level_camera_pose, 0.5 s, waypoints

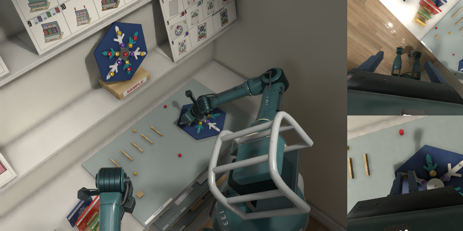R 45 1303 1053, -37 86 35, 69 0 73, 15. L -155 966 423, 0 100 0, 27 0 96, 110. Base. Camera 1354, -1 77 64, 100 1 0
R511826513463586535569500573015 L461741356500600500527500596110 B500500500

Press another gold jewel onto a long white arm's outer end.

R511829513462586535569500573000
